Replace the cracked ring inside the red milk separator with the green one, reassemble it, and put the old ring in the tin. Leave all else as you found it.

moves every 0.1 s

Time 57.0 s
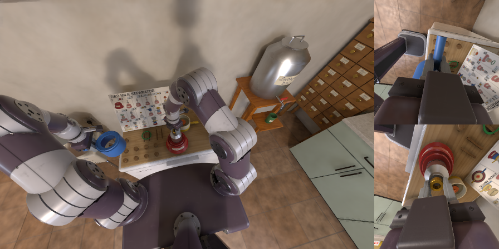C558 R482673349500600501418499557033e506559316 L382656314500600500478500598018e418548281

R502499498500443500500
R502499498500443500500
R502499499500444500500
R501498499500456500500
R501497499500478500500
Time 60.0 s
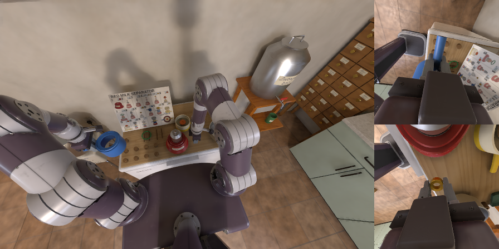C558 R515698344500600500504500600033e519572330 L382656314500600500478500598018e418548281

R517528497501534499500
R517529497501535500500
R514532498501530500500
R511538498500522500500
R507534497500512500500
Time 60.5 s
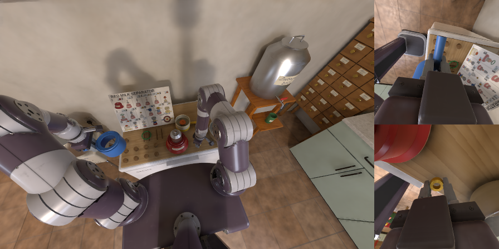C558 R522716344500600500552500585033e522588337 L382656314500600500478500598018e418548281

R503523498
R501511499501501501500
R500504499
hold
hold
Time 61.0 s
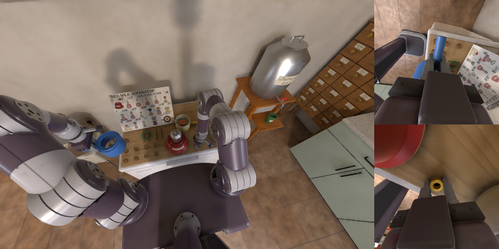C558 R522721344500600501554500584033e523594339 L382656314500600500478500598018e418548281

hold
R501500499500500500527
hold
hold
hold
R500492499
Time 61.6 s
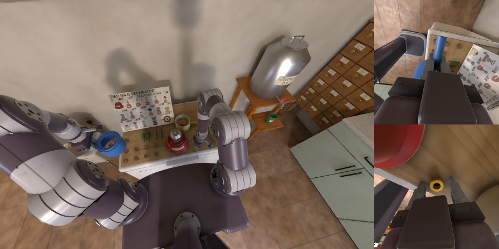C558 R522721344500600501554500584060e523594338 L382656314500600500478500598018e418548281

R500479499500501500500
R496466500500504500500e497467495 Le500501500
R490456501500509500500e495459486
R484450502500513500500e494456476
R480448502499516500500
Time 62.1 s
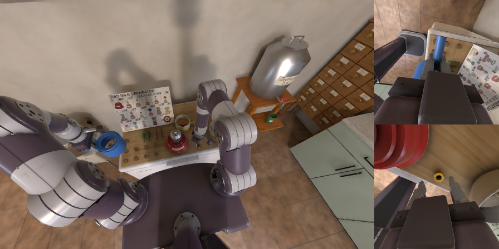C558 R518703344500600501563499578060e521578332 L382656313500600500478500598018e418548280

R479449501499517500500
R479450502499517500500
R478450502499518500500
R477451502499518500500
R472454503500519500500
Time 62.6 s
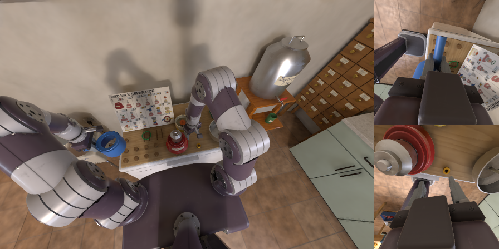C558 R507677346500600501584499554060e518557318 L382656314500600500478500598018e418548281

R465461503499520501500
R457473504499519501500
R451488505499518500500
R458503504500515500500
R473514502500509501500
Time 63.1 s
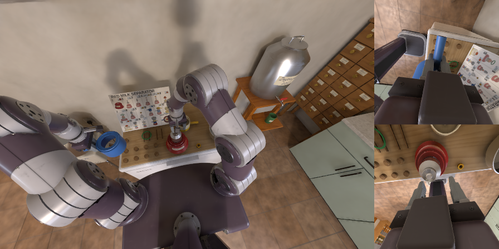C558 R486667348501600500597499525060e510555313 L382656314500600500478500598018e418548281

R488515500500504501500
R497508499
hold
R502499499500500501500
hold
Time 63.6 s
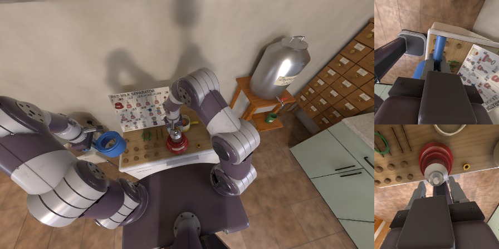C558 R483671349500600500598500521060e507558315 L382656314500600500478500598018e418548281

hold
R500507500e500509501 Le504504497
R500515500
R501517500
R501512501
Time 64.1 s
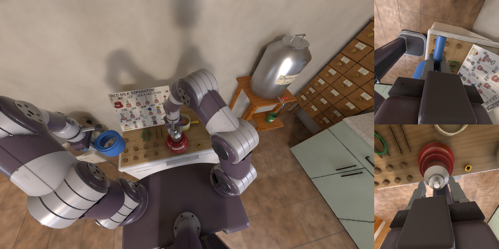C558 R482674349500600500598500521060e506560316 L382654314500600500478500598018e419547280

R501508500
hold
R501500499
hold
R501499499500500500460
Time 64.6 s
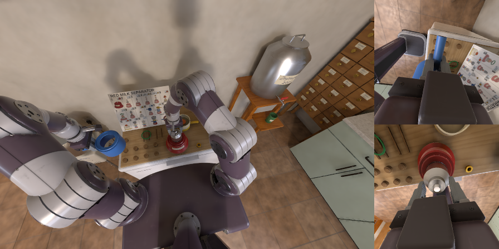C558 R482676349500600500598500521060e505562317 L382654314500600500478500598018e419547280

R501499499500500500460
R501499499500500500460
R502499499500500500490
R502499499500500501490
R501499499500500501490
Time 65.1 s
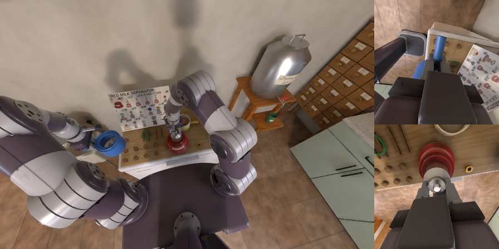C558 R482676349499600500598501521042e506562317 L382654314500600500478500598018e419547280

R501497499
R501487499
R501473500
R501459500
R502451499
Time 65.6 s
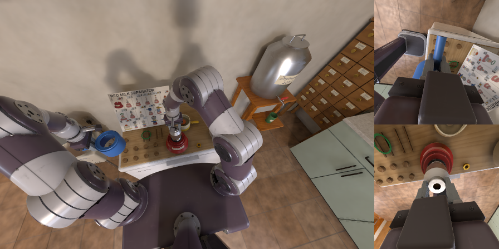C558 R482664349499600500598501521042e509556313 L382654313500600500478500598018e419547280

R503447500
R507449502
R522463508
R536480514
R541504516
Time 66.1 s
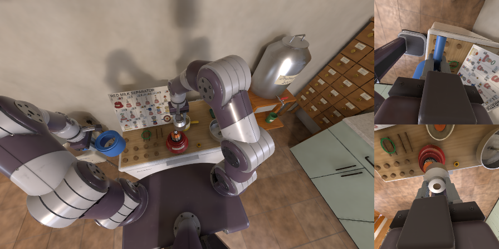C558 R492646354499600500598501521042e519546306 L382654314500600500478500598018e419548280

R539523515
R532536512
R526543509
R521547507
R519548506
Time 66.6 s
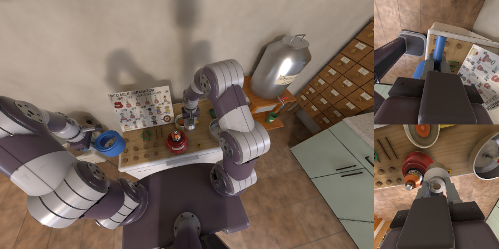C558 R506667359499600499598501521042e521554317 L382654314500600500478500598018e419547280

R518549505
R518549505
R518550505
R516549505
R512547503
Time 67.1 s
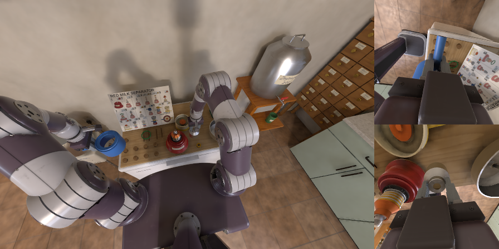C558 R514693362499600499598501521042e522571332 L382654313500600500478500598018e419547279

R507542501
R504530499
R502518499
R501507499501500500500
hold
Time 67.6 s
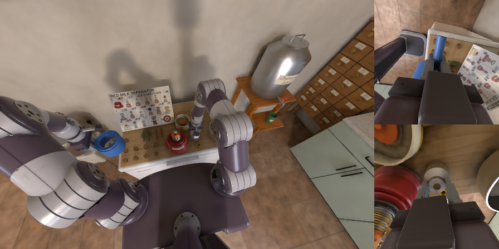C558 R515704363500600500598500521042e522582337 L382654313500600500478500598018e419547280

hold
hold
R501499500
hold
hold
hold
